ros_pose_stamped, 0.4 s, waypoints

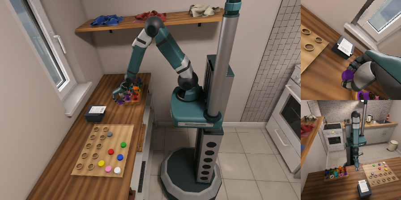R 529 -68 131, 0 1 -100, 98 -18 0, 29, tips 15 24 125, 21 68 125, 4 67 126. Base. Camera 118 817 870, 16 -76 -62, -99 -13 -10
pose: {position: {x: 0.5291, y: -0.0679, z: 0.1312}, orientation: {x: -0.769, y: -0.639, z: -0.003, w: 0.001}}
gripper: {position: 0.0291}
thumb: {thumb_x: 0.0152, thumb_y: 0.0238, thumb_z: 0.1245}
index: {index_x: 0.0214, index_y: 0.0683, index_z: 0.1252}
middle: {middle_x: 0.0038, middle_y: 0.0675, middle_z: 0.1255}
base: {forward: 0.0000, left: 0.0000, turn_left: 0.000}

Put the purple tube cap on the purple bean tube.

pose: {position: {x: 0.5263, y: -0.1642, z: 0.1499}, orientation: {x: -0.824, y: -0.567, z: 0.001, w: -0.002}}
gripper: {position: 0.0143}
thumb: {thumb_x: 0.0153, thumb_y: 0.0315, thumb_z: 0.1232}
index: {index_x: 0.0211, index_y: 0.0641, index_z: 0.1244}
middle: {middle_x: 0.0041, middle_y: 0.0640, middle_z: 0.1245}
base: {forward: 0.0000, left: 0.0000, turn_left: -0.001}
